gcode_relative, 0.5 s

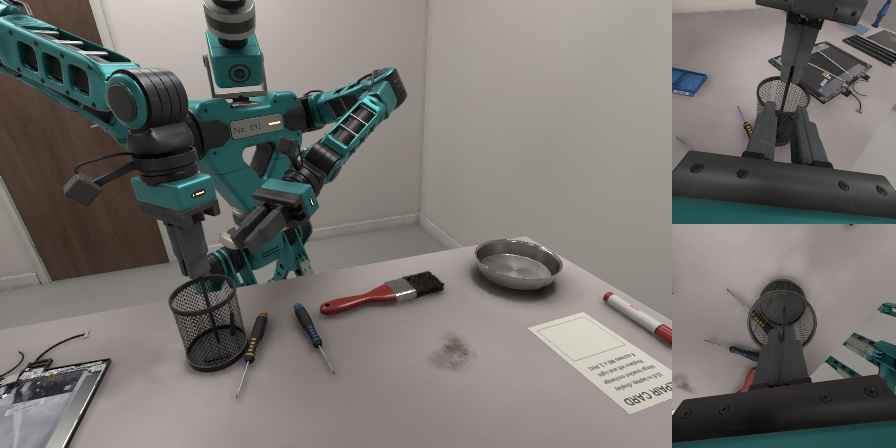R 431 -357 147, 0 0 -100, -99 -16 0, 5. L 423 -270 144, 13 -93 -34, -99 -14 0, 21. Camera 846 -504 369, -64 65 -41, 73 68 -7

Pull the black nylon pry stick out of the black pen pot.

T1 G91 G1 X8.6 Y-29.4 Z5.2 A-3.8 B-0.6 C0.0 S0.0
T2 G91 G1 X0.0 Y0.0 Z0.0 A0.0 B0.0 C0.0 S35.8
